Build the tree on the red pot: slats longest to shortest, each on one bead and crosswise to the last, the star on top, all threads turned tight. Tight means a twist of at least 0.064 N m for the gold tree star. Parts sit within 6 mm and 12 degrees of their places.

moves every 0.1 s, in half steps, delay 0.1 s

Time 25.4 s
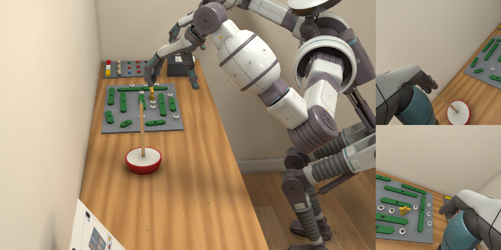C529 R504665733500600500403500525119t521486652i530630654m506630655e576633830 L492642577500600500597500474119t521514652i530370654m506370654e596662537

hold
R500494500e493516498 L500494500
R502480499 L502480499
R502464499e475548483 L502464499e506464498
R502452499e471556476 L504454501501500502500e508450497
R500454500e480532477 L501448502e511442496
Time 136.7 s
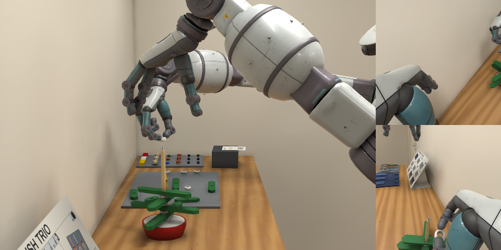C509 R477571660530592476437501423008t524536634i527575636m509555583e573535749 L485533554500600500592500461119t521514652i530370654m506370654e587547498

R491502469t501504498i501496498 Le498504501
Rt501503499i501497499
R500506504500500500500m500500501
R499494503i500497498
hold
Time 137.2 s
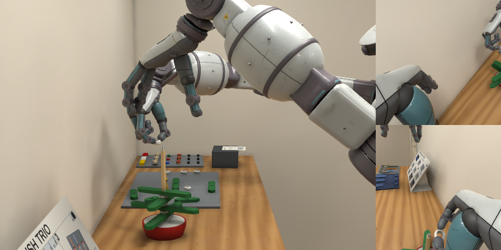C509 R474571652529593476437500422008t525536634i527575636m509555582e570536741 L485533555499600500592500461119t521514652i530370654m506370654e587547498

hold
hold
R512504489
R524508481e506494515
R523514479e504498512
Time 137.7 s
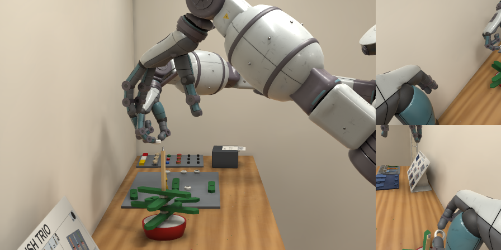C509 R476572650529593477438500422008t525536634i527575635m509555583e570536743 L485533555500600500592500461119t521514652i530370654m506370654e587547498

R516518487e504506512
R508520494e502506508
R504522498
R500528500
R500542500
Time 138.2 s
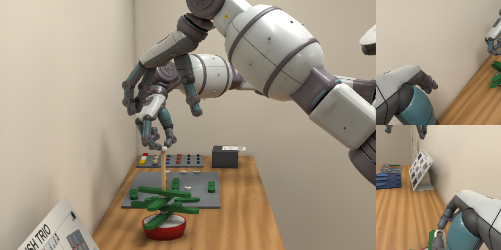C509 R479576647529593477438500422008t525536634i527575635m509555583e571537745 L485533554499600500592500461119t521514652i530370654m506370654e587547498

R500560500
R502578499e496538505
R502590499e495542503
R500584500t499504498e497546504
R502568499500500500500e498536501
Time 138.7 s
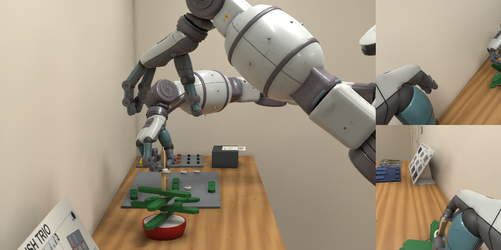C509 R479594647530593477438500422008t525536634i527575635m509555583e570546746 L485533555499600500592500461119t521514652i530370654m506370654e587547498

R502546499
R502522499
hold
R500500500t501503499
hold
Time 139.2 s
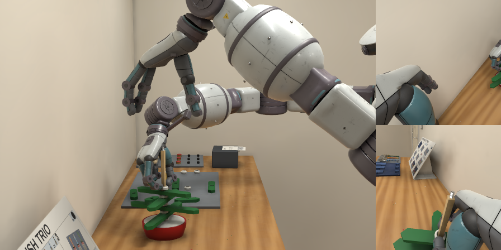C509 R479604647530593477438500422008t524536633i526575635m509555583e570552746 L485533555499600500592500461119t521514652i530370654m506370654e587547498

Ri501498499
R500502500t500501500i500499500
Rt499500500i500501500
Rt500499500
R496498502t500498500i500502500
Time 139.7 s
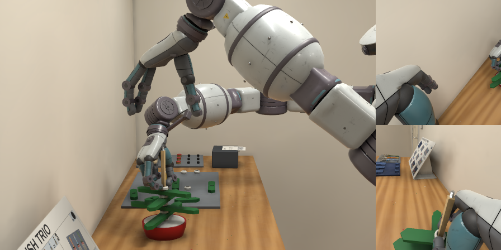C509 R479604647530593477438500422008t524536633i527575636m509555583e570552746 L485533555499600500592500461119t521514652i530370654m506370654e587547498

R484488513t500498500
R471480531500502500500t500497500i499505500m500500503
R470484560500508500500t500495500i499508500m500499506
R483492588500512500500i499508500m500500507e518488547
R496500606500516500500t500498500m500500506
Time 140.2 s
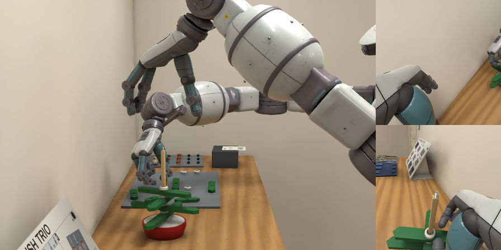C509 R474602656529593476435500424017t524531633i526583636m509554588e572551750 L485533554499600500592500461119t521514652i530370654m506370654e587547498

R507504609500520500500
R513508608500522500500e546496589
R513508608500520500500e550492584
R513508608500520500500e552494579
R511510609500520500500m500500501e548496570
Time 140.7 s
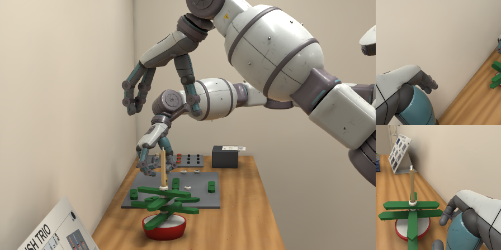C509 R476603683524593471423500436019t524530633i525586636m509554592e582550768 L485533555499600500592501461119t521514652i530370654m506370654e587548498

R511508609500520500500e550498566
R511508609499520498500e552496561
R511508609500522500500
R512508606502522499500
R512512606502520499500e550500548
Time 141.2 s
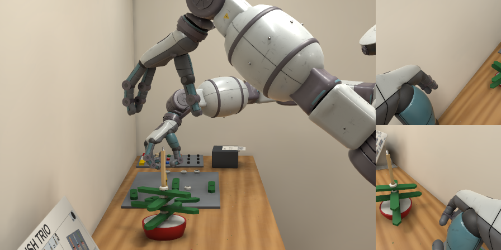C509 R479605712518593467412500452019t524530633i525586636m509554593e596549786 L485533555499600500592501461119t521514652i530370654m506370654e586548498

R511512607500520500500e548500545
R513514608500520500500e549498542
R513516608500520500500e547500539
R512520606500522500500e545502535
R513530604502522499500
